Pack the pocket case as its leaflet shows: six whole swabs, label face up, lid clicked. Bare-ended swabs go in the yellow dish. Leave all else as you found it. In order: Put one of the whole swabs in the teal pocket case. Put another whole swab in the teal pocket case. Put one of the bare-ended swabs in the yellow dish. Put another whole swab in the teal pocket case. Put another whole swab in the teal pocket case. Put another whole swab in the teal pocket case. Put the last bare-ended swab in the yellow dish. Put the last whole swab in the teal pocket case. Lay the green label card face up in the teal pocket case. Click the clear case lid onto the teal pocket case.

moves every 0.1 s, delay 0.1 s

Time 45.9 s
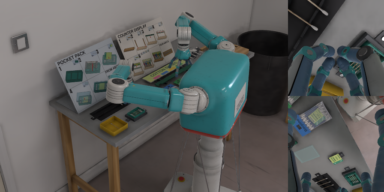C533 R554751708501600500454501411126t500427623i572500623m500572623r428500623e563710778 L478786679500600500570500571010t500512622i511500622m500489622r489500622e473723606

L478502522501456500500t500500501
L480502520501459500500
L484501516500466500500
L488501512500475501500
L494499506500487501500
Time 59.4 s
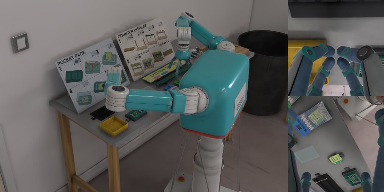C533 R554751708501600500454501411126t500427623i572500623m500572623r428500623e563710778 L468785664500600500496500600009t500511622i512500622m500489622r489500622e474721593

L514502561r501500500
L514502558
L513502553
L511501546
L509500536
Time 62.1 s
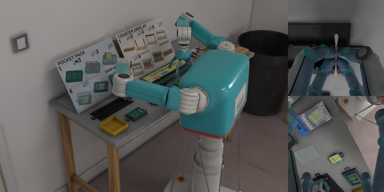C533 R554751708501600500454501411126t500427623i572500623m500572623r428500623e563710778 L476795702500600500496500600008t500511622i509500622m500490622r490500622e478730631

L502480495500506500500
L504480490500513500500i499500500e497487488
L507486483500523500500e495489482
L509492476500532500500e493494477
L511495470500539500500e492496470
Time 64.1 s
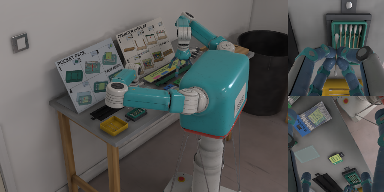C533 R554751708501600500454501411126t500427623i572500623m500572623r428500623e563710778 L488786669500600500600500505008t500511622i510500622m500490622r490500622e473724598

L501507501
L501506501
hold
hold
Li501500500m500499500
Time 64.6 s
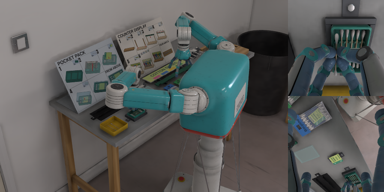C533 R554751708501600500454501411126t500427623i572500623m500572623r428500623e563710778 L488790669500600500600500505008t500511622i510500622m500490622r490500622e473725599

Lt500502500i503500500m500498500r498500500
L500499499t500503501i504500501m500497501r496500501
hold
hold
hold
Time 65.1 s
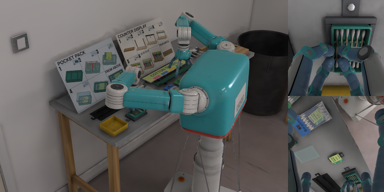C533 R554751708501600500454501411126t500427623i572500623m500572623r428500623e563710778 L488790669500600500600500505013t500513623i513500623m500487623r487500623e473725599

hold
Rt500508500i492500500m500492500r508500500 L501492500
Rt500512500i488500500m500488500r512500500 L500485499
Rt500511500i489500500m500489500r511500500 L497477494
Rt500509499i490500499m500490499r510500499 L492473488t500504500i504500500m500496500r496500500
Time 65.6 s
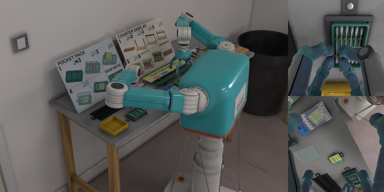C533 R554751708501600500454501411113t500437624i563500624m500563624r437500624e563710778 L488786668500600500600500505013t500513623i513500623m500487623r486500623e473724599

Rt500506500i490500500m500490500r510500500 L485474479t500512500i512500500m500487500r488500500
Rt500505500i489500500m500489500r511500500 L478477470t500520500i520500500m500480500r480500500
Rt500505500i488500500m500488500r512500500 L472479462t500525500i526500500m500474500r474500500
Rt500506500i489500500m500489500r511500500 L468479457t500527500i529500500m500472500r472500500
Rt500508500i489500500m500489500r511500500 L466478455t500527500i529500500m500471500r471500500e515490459
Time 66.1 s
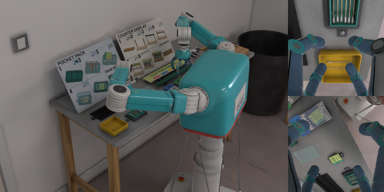C533 R554751708501600500454500411088t500446623i548500623m500548623r452500623e563710778 L477774653501600500600499505057t500536624i534500624m500466624r465500624e476718583

Rt500508500i488500500m500488500r512500500 L465478454t500527499i529500499m500471499r471500499e517489462
Rt500509500i495500500m500495500r505500500 L467479456500500501500t500524499i525500499m500474499r474500499e517491467
Rt500508500i495500500m500495500r505500500 L470480459
Rt500511500i496500500m500496500r504500500 L474482464
Rt500507499i486500497m500486497r514500497 L478485470r498500500
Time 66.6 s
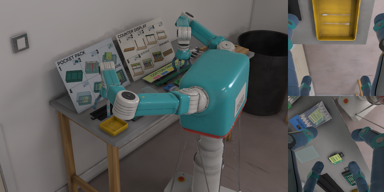C533 R554751708501600500454501411062t500460623i536500624m500536624r464500624e563710778 L457762628500600501600500505126t500573623i572500623m500427623r427500623e486713561

Rt500503500i498500500m500498500r502500500 L486490481
Rt500507499i492500498m500492498r508500498 L493494490
Rt500502500i504500501m500504501r496500501 Lt500499500
L500498499
Ri505500501m500505501r495500501
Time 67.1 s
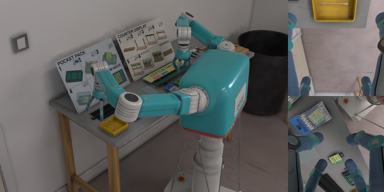C533 R554751708501600500454501411049t500467623i530500623m500530623r470500623e563710778 L453760623500600501600500505126t500573623i572500623m500427623r427500623e488712559

hold
hold
R499499498
R496500496498501502500
R492500492496502503500
R487501489495502505500e499499499
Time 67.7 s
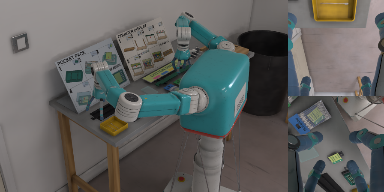C533 R553751707499600498453498412054t500466623i533500623m500533623r467500623e563711778 L453760622500600500600500505126t500572623i572500623m500427623r427500623e488712559

R481501484493503507500e498497496
R476501481491504508500e498498498
R472501478489504510500e497499497
R467500476488503512500e496500497
R462498474487503514500e495500495
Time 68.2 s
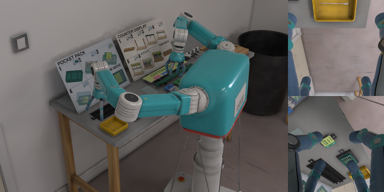C533 R542752698486598485450480416054t500466623i533500623m500533623r467500623e562710776 L453760623500600500600500505126t500572623i572500623m500427623r427500623e488713559

R459496473486502516500e495499494
R456493473486501517500e495498494
R455491472486499519500e494498493
R454489472485497521500e494499492
R457486472486494522500e494500493
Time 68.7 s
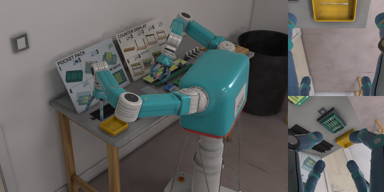C533 R515750681455580460461443428054t500466623i533500623m500534623r467500623e558709772 L453760623500600500600500505126t500572623i572500623m500427623r427500623e488713559

R461485473487491523500e494499492
R467485473489488523500e494497491
R474487473491485523500e493498490
R483490474493481523500e493500490
R492496475496477522500e494500492
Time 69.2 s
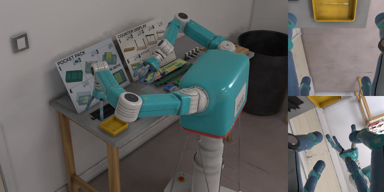C533 R495742666440546435505421439054t500466623i533500623m500534623r467500623e554707767 L453760623500600500600500505126t500572623i572500623m500427623r427500623e488713559

R501503478500475520500e493501490
R511510480503473517500e494498490
R521512483505472513500
R529509485507472507500e497492490
R534507489508474502500e499487489
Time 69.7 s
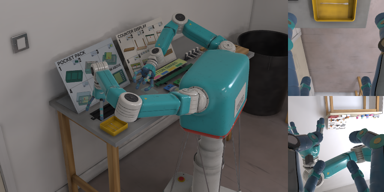C533 R499745655462533413553431451054t500466623i533500623m500534623r466500623e552706762 L453760623500600500600500505126t500572623i572500623m500427623r427500623e488713559

R536513496513476499500e501483489
R533517503516479498500e501485489
R528522511520482498500e501486489
R523524518524485498500e501487489
R517524525526488498500e502486489
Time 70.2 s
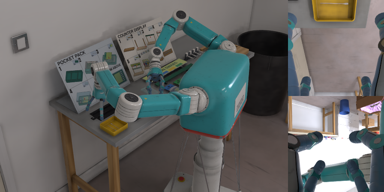C533 R517754655500555417571441461054t500466623i534500623m500534623r466500623e552698757 L453760623500600500600500505126t500572623i572500623m500427623r427500623e488713559

R511524530527491498500e502488490
R505521533527494500500e502489491
R500517535526497502500e502489491
R496513535525499503500e502489491
R494509534524501503500e502491491
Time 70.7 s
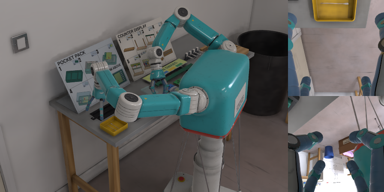C533 R522767672511588453576462447054t500466623i534500623m500534623r466500623e553692752 L453760623500600500600500505126t500572623i572500623m500427623r427500623e488713559

R492505531522502504500e502492492
R491502528519502505500e502493493
R492499524516502505500e501495495
R493498520513503504500e501496496
R494498515510503503500e501496496
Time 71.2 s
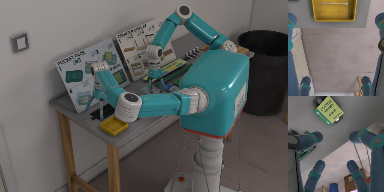C533 R517771690503600491575492435054t500466623i534500623m500534623r466500623e554688748 L453760623500600500600500505126t500572623i572500623m500427623r427500623e488713559

R496498510507502502500e501497497
R498498505504500502500e500499498
hold
R501498500500500500500
hold
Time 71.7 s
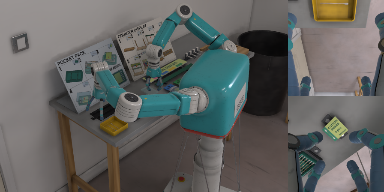C533 R515770695500600500574500433054t500466623i534500623m500534623r466500623e554687747 L453760623500600500600500505126t500572623i572500623m500427623r427500623e488713559

hold
R501507499
R501516499
R501523499
R502526500
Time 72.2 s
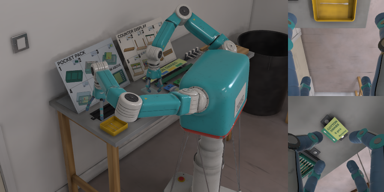C533 R515774694500600500574500433054t500466623i534500623m500534623r466500623e553689747 L453760623500600500600500505126t500572623i572500623m500427623r427500623e488713559

R502524499
R501519499
R501510500
hold
hold
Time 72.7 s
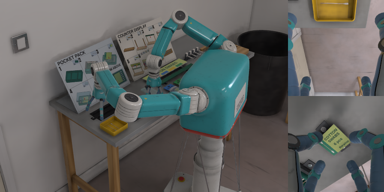C533 R515785694500600500574500433054t500466623i534500623m500534623r466500623e549694745 L453760623500600500600500505126t500572623i572500623m500427623r427500623e488713559

hold
R500503499
R499507499
R499511500
R500514500
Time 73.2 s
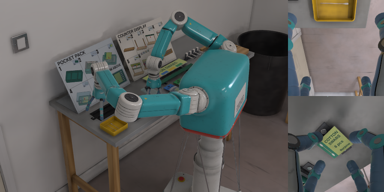C533 R515788694500600500574500433054t500466623i534500623m500534623r466500623e549695745 L453760623500600500600500505126t500572623i572500623m500427623r427500623e488713559

R500514500
R500512500500501500500
R500508500
R500504500
hold
